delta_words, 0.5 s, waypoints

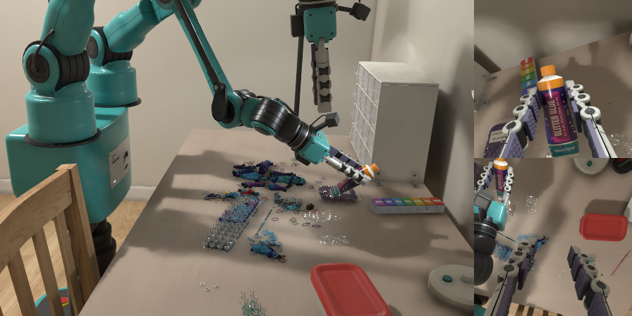R 161 190 878, 14 99 2, -2 3 -100, 45. L 293 402 1051, 85 52 8, -1 16 -99, 35. Camera 541, 1 33 94, 100 -2 0

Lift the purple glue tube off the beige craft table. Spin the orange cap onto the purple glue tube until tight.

R left 8 up 2 near 16 tipnear 1 cw 1 tipright 1 L right 44 down 98 near 6 tipnear 8 cw 2 tipleft 27 close 10
